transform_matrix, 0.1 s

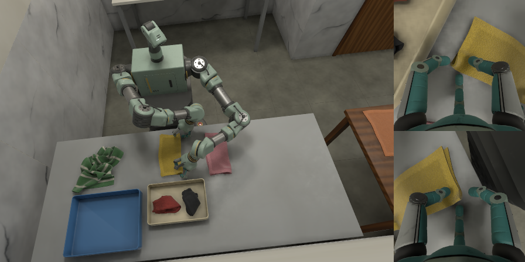R 301 62 831, 0 -48 -87, -50 76 -42, 41, tips 0 -29 147, 25 14 147, -25 15 147. L 532 63 829, 9 -48 -87, -50 -78 38, 41, tips 0 28 147, 25 -15 147, -25 -15 147. Base. Camera 953 177 2029, -48 -1 -88, 9 99 -5
right matrix: -0.866 -0.499 -0.002 0.301 -0.436 0.758 -0.484 0.062 0.243 -0.419 -0.875 0.831; gripper: 0.041; thumb: 0.000 -0.029 0.147; index: 0.025 0.014 0.147; middle: -0.025 0.015 0.147
left matrix: 0.865 -0.495 0.085 0.532 -0.400 -0.781 -0.480 0.063 0.304 0.381 -0.873 0.829; gripper: 0.041; thumb: 0.000 0.028 0.147; index: 0.025 -0.015 0.147; middle: -0.025 -0.015 0.147
base: 0.000 0.000 0.000

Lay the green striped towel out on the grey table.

right matrix: -0.858 -0.514 0.004 0.302 -0.463 0.770 -0.440 0.063 0.223 -0.379 -0.898 0.835; gripper: 0.040; index: 0.024 0.014 0.147; middle: -0.024 0.014 0.147
left matrix: 0.864 -0.496 0.087 0.532 -0.413 -0.796 -0.442 0.064 0.288 0.346 -0.893 0.833; gripper: 0.040; thumb: 0.000 0.029 0.147; index: 0.025 -0.014 0.147; middle: -0.024 -0.014 0.147
